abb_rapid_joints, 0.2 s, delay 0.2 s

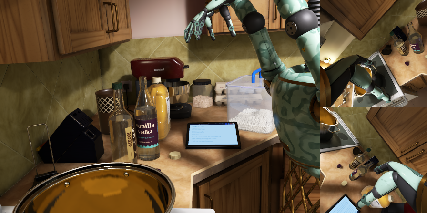R joints 157 -7 -89 61 -115 106 122, 318 -330 1388, 0 0 -100, 100 0 0, 81, tips 13 -10 103, 18 89 104, 3 90 105. L joints 162 -14 65 26 134 108 -141, 329 -13 1414, 0 0 -100, -100 0 0, 81, tips 13 10 103, 18 -89 104, 3 -89 105. Torso joints 786. Camera 514 840 1448, -2 -97 -26, -100 4 -7
T_ROB_R: MoveAbsJ [157.2,-6.8,-89.3,61.1,-115.5,106.4,122.1], vmax, fine, tool0;
T_ROB_R: g_MoveTo 80.6;
T_ROB_R: Set_thumb [12.6,-10.3,103.3];
T_ROB_R: Set_index [17.8,89.0,104.3];
T_ROB_R: Set_middle [3.4,89.6,105.3];
T_ROB_L: MoveAbsJ [162.4,-13.6,65.2,25.5,134.2,107.8,-141.4], vmax, fine, tool0;
T_ROB_L: g_MoveTo 80.6;
T_ROB_L: Set_thumb [12.7,10.3,103.3];
T_ROB_L: Set_index [17.8,-89.0,104.3];
T_ROB_L: Set_middle [3.5,-89.5,105.3];
Set_torso [786.0];

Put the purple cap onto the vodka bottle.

T_ROB_R: MoveAbsJ [156.2,-7.7,-89.0,64.8,-114.6,104.4,121.5], vmax, fine, tool0;
T_ROB_R: g_MoveTo 65.9;
T_ROB_R: Set_thumb [12.6,0.9,104.4];
T_ROB_R: Set_index [17.8,75.6,105.4];
T_ROB_R: Set_middle [3.4,77.5,105.3];
T_ROB_L: MoveAbsJ [162.0,-14.2,65.0,24.2,134.0,108.2,-142.0], vmax, fine, tool0;
